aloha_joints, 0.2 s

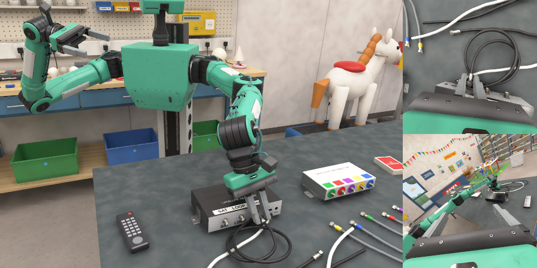R joints 73 26 -32 101 -73 66 1, 564 -12 377, 4 98 -19, 95 -10 -31, 110. L joints 91 33 -89 34 68 -82 35, 821 548 38, 15 36 -92, 56 -80 -22, 16. Torso joints 512. Camera 1405 548 492, -89 -23 -40, -25 97 1
[1.582, 0.584, -1.551, 0.588, 1.184, -1.436, 0.604, 0.15, 1.279, 0.453, -0.560, 1.767, -1.274, 1.154, 0.023, 1.00, 0.512]

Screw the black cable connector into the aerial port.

[1.586, 0.483, -1.631, 0.483, 1.087, -1.493, 0.572, 0.07, 1.280, 0.453, -0.560, 1.770, -1.275, 1.153, 0.026, 1.00, 0.512]
